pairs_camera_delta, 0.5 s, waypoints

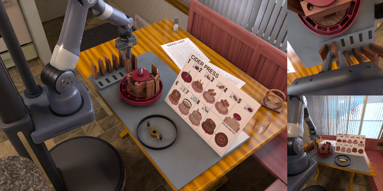R -96 -222 1526, 0 68 73, -82 42 -39, 22. Base. Camera 1862, 0 -68 -73

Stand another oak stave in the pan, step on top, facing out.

position x=+1 y=+8 z=+8 | base forward=+0 left=+0 turn_left=+0.0
